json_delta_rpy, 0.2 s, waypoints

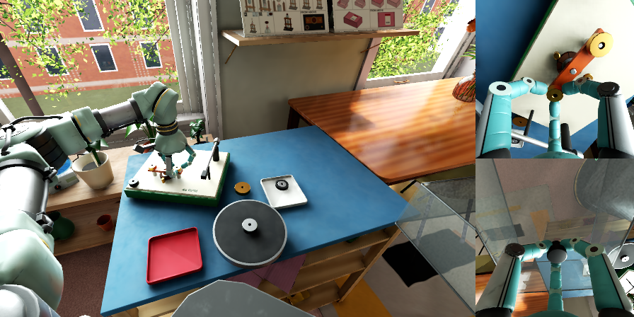R 398 -333 302, 0 0 -100, 0 100 0, 15, tips 0 -13 144, 14 10 144, -13 10 145. L 496 427 80, 0 0 -100, 13 99 0, 26, tips 0 21 132, 18 -11 132, -18 -11 133. Base. Head 24 38. Camera 104 35 535, 72 32 -62, 41 -91 0

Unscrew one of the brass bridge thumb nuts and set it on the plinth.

{"right": {"position": {"x": -0.3, "y": 0.2, "z": 2.0}, "grip": 0.29, "thumb": {"thumb_x": 3.0, "thumb_y": 28.0, "thumb_z": -20.0}, "index": {"index_x": -46.9, "index_y": -24.2, "index_z": -63.0}, "middle": {"middle_x": 45.8, "middle_y": -22.5, "middle_z": -52.0}}, "left": {"position": {"x": 0.1, "y": -0.4, "z": -0.3}, "rotation": {"roll": 0.0, "pitch": 0.1, "yaw": 16.5}, "grip": 0.05, "thumb": {"thumb_x": 0.0, "thumb_y": -4.3, "thumb_z": 0.7}, "index": {"index_x": -3.6, "index_y": 2.1, "index_z": 0.0}, "middle": {"middle_x": 3.7, "middle_y": 2.5, "middle_z": -0.1}}}
